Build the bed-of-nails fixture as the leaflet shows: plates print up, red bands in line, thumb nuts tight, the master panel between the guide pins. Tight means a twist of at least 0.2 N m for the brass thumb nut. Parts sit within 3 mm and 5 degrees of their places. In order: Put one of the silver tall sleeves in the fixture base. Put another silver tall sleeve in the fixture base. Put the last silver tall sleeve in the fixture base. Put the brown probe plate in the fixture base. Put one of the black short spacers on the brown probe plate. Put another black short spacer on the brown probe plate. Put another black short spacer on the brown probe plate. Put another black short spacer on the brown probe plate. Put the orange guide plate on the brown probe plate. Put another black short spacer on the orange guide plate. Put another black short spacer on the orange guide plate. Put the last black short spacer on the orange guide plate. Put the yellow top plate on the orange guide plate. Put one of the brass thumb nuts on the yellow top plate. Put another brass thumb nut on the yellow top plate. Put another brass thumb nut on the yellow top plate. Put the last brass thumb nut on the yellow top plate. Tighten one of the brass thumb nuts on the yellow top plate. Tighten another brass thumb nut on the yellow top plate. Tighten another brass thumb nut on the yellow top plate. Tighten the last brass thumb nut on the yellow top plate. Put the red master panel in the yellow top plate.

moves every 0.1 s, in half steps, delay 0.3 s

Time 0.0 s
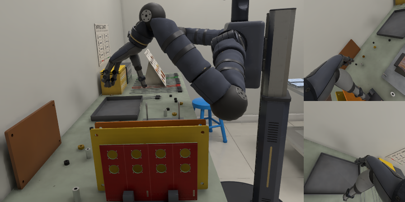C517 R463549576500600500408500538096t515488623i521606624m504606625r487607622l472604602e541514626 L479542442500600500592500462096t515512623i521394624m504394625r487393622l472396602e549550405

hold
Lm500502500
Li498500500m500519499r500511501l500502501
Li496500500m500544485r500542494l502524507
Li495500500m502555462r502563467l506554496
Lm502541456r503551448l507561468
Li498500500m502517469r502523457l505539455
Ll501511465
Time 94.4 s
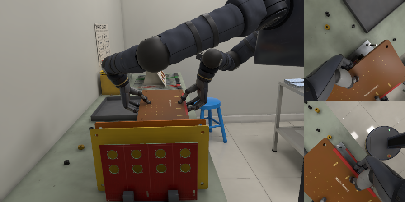C517 R528578493417556501553579530006t516534623i521557625m502554625r487553622l473552609e594544547 L491577494587548510549416475005t514465624i520444625m505446626r487448622l471445610e502518414

R499506503489500494500 L501518502489500509500
R498504501490500493500 L501516502489500509500
R500500500493502494500 L503510501491500510500
L503504501
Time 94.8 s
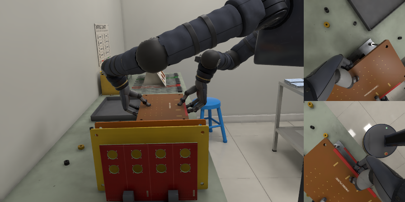C517 R528580493418557497555580523006t515534623i521557625m501553625r487553622l473552609e594543550 L490580494588547506547414481005t514465624i520444625m505446626r487448622l472445610e501519419

hold
hold
R500500500501498497500t501537481m504485491r502489494l500499500 L502506499
R500506500 L501512497501500513500
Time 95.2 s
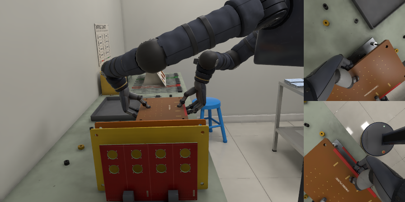C517 R528582493419558495556581519006t515534623i521557625m501553625r487553622l473552609e595544551 L490582494589546503546412486005t514465624i520444625m505446626r487448622l472445610e501519422

R501508502 L504514498t502459479r501508496l503504498
R503504501t501537482m501487493l500499500 L504512498
R503504501 L504512498
R502504499 L502512499r502509496l503504499
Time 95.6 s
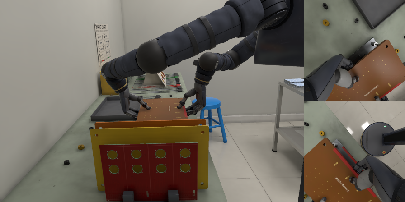C517 R528584493419558494556581520006t515534623i521557625m504554625r488553622l473551609e595544551 L490584494589546504546413485005t514465624i520444625m505446626r487448622l472445610e501520422

R500500500
Rm502486492
R502494499
L504500500
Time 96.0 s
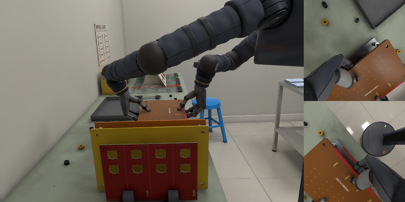C517 R528586493419558494556581520006t515534623i521557625m503554625r488553622l472551609e596544551 L490586494589546504546413485005t514465624i520444625m505446626r487448622l472444610e502521423

R502496499t501536482m503485491 L504502500
R502500499 L504508498
R502506499 L504514498
R503510501m499488494 L504516500t502460479r502510495l502504498
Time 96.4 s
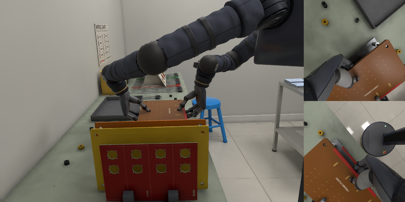C517 R528586493419558494556581520006t515534623i521557625m502554625r488553622l472551609e596544551 L490586494589546504546413485005t514465624i520444625m505446626r487448623l472444610e502521423

R501510502 L504516500
L504516498
Rm501488493
Li499528484r502508496l501502499
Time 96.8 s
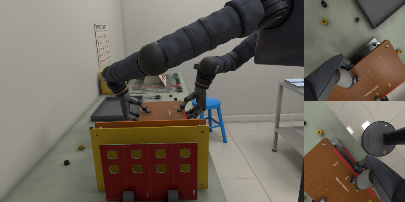C517 R528587493418557494555581520006t515533623i521556625m505553625r488553622l473551609e597545551 L490587494588547504547413485005t514466624i520444625m505447626r487449622l472445609e502522423

hold
Rm500489494l501500500
L503514501
R502506504 L503512503
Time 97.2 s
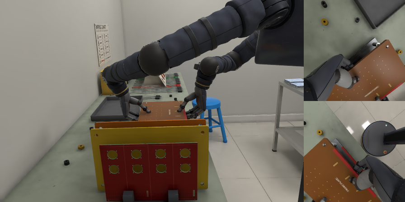C517 R528587493418557494555581520007t515533623i521556625m506553625r488552622l472550609e597545551 L490588494588547504547413485006t514467624i520445624m505448625r488449622l472445609e502522423

R500504504m498490495l500499499 L503510503
R500502504
R501502502m499489494l501499499 L504510500
R500502500m501487492 L504510498t503458479m499506496r501508495
R501502497 L503510497
R500502496 L504510494
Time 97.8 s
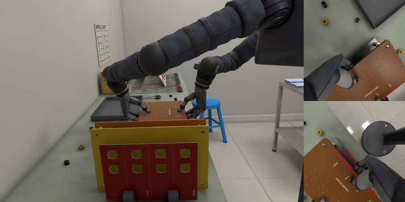C517 R528587493418557494555581520007t515533623i521556625m504553626r488553622l472551609e597545552 L490588494588547504547413485006t514467624i520445624m505448625r488449622l472445609e502522424

R500504496m504486491
R501506497 L503512497
R500506500 L504514498
R501508502t500537482m502488493 L504516500
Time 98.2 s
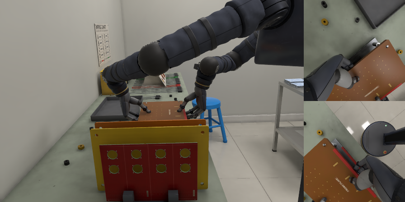C517 R528587493418557494555581520006t515533623i521556625m501552625r488552622l473551608e596545551 L490588494588547504547413485006t514467624i520445624m503447625r488449622l472445609e502522423

hold
Rm500490494 Lt507455475i499523489m501510494r500505497l500501500
Rm497493496l500501500
hold
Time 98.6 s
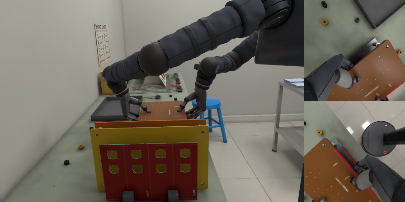C517 R528588492418557494555581520007t516532623i521555625m505553625r488552622l473550608e597545551 L490588494588547504547413485006t514467624i520445624m503448625r488449622l472445609e502522423

Ri499475487m499490494
R498506501 L502514499
R496504500 L500512500
hold
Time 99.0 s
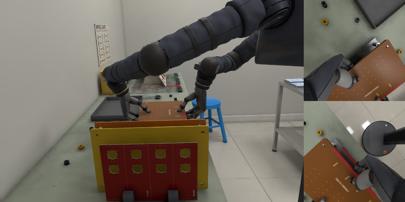C517 R528588493418557494555581520007t515532623i521555625m505553625r488552622l473551608e597545551 L490588494588547504547413485006t515467624i521445625m502448625r487449622l472444609e502522423

R496502500 L499510498
R497502499 L502510499
R500502500
R502502499 L506510499
R504502500
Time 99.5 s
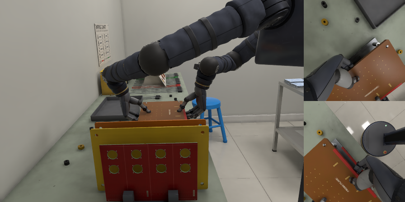C517 R528587493418557494555581520007t515533623i520555625m505553625r488552622l473551608e596545551 L490588494588547504547413485005t515466624i521444625m502448625r487448622l472444609e502522423

R504504500 L506512499
hold
R502506499 L504514500
R500508500 L504516500
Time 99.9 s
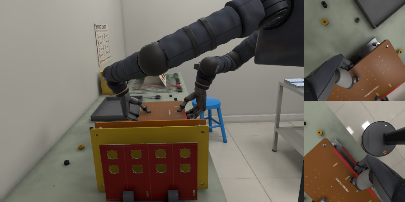C517 R528587493418557494555581520007t515532623i520555625m505553625r488552622l473551608e597545551 L490588494588547504547413485005t515466624i521444625m502448625r487448622l472444609e502522423

hold
L502516499
hold
hold
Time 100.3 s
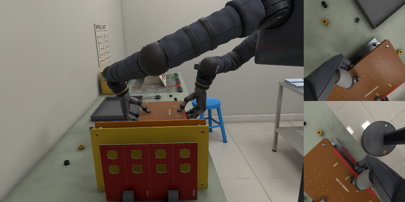C517 R528588493418557494555581520007t515532623i520555625m505553625r488552622l473551608e597545551 L490588494588547504547413485005t515466624i521444625m502448625r487449622l472444609e502522423

R498506501 L503514501
R498504501 L501512502
R496504502
R496502502 L501510502
R498502501
R500502500 L504510498
R501502497 L505510498
R503502497 L505510498
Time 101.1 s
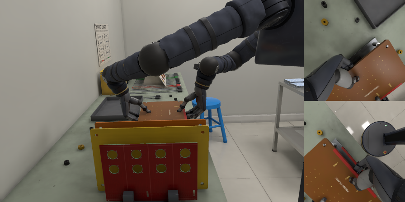C517 R528587493418557494555581520007t515533623i520555625m505553625r488552622l473551608e596545551 L490588494588547504547413485005t515466624i521444625m502448625r487448622l472444609e502522424

R503504497 L505512498
Rt501537482m500489493
R502506499 L504514498
R500508500 L503516501
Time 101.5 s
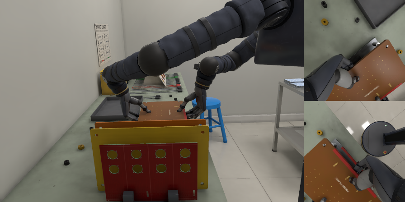C517 R528588493418557494555581520007t515532623i520555625m505553625r488552622l473551608e596545551 L490588494588547504547413485005t515466624i521444625m502448625r487448622l472444609e502522423

hold
hold
R500506500 L504514500
R503504501 L505512502
hold
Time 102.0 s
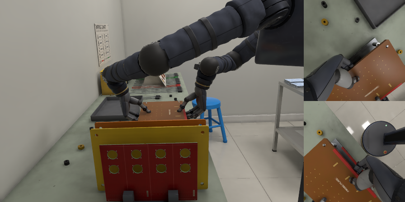C517 R528588493418557494555581520007t515532623i520555625m504553625r488552622l473551608e596545551 L490588494588547504547413484005t515467624i521445625m502448625r487449622l472444609e502522423

R503502501 L505510502
L504510500
R500502500 L504510498
R498502496 L501510497
R497502497 L500510496
R497504497
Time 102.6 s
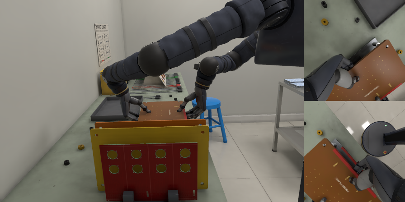C517 R528588493418557494555581520007t515532623i520555625m504553625r488552622l473551608e597545552 L490588494588547504547413485005t515466624i521444625m502448625r487448622l472444609e502522423

L501512497
R499506498 L502514499
R500508500 L502516499
hold
hold
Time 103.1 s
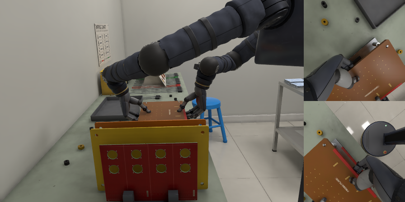C517 R528588493418557494555581520007t515532623i520555625m504553625r488552622l473551608e596545551 L490588494588547504547413484005t515466624i521444625m502448625r487449622l472444609e502522423

R500504500 L502512499
R500498500 L502506499
R500494500 L502502499
R500490500t502537482i499475487r502489493 L502498499
L502492499e497486488
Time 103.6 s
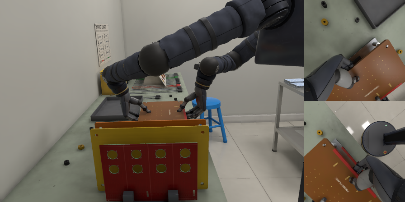C517 R528588493418557494555581520007t515532623i520555625m504553625r488552622l473551608e596545551 L490588494588547504547413485005t515466624i521444625m502448625r487448622l472444609e502522423

L502488499l501503499e498484486
Le499490487
hold
R502496499
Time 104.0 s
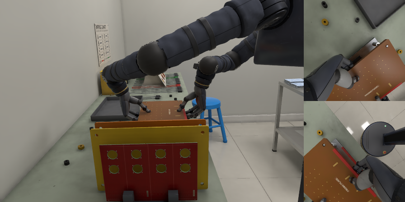C517 R528587493419558494556581519007t515533623i521556625m504553625r489553622l473551608e596545551 L490587494588547503547413485005t515465624i521444625m502447625r487448622l472444609e502521423

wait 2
L503500501499500507500
R502498499499500494500 L503502501
L503504501496500506500
R502498499499500494500
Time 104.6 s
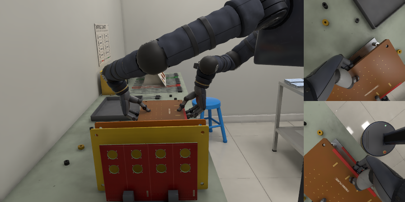C517 R528587493418557494555581519007t515533623i522556625m504553625r489553622l473551608e596544552 L490586494588548504547413485005t515465624i521444625m502447625r487448622l472444609e501520422

L503502503
hold
R502496499 L503498501
Rt502536483m500487493r500489493l501499500
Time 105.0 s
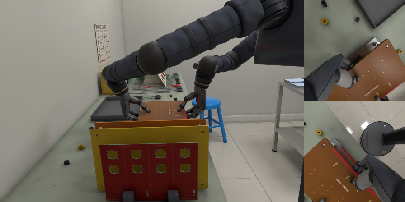C517 R528587493419558494556580519007t515533623i522556625m504553625r489553621l473551608e596545551 L490587494589546503546412486005t515465624i521444625m502447625r487448622l472444609e501521423

hold
R502500499 L503502501
R502504499m504486491r502490494 L503506501
R502506499 L503508501
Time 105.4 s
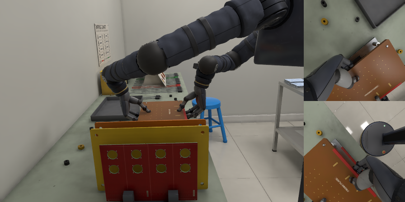C517 R528587493419558494557580518007t516533623i522556625m503553625r488553621l473551608e596545551 L490587494589546503546412486005t515465624i521444625m502447625r487448622l472444609e501521424

R501506497 L503508501t506457477i499525488m503511493r501507497
Rt501536483m499489494
hold
hold
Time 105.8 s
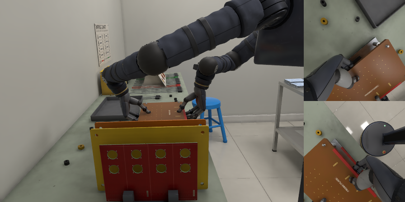C517 R528588493419558494557580518007t516533623i522556625m505553625r486553621l474551608e596545551 L490588494589546503546412486005t515465624i521444625m502447625r487448622l472444609e502522424

R502496499m502487492
R502498499 L503502501i499526488m499512493r502508496
R502510499 L503512501
R502522499m498490494 L503526501
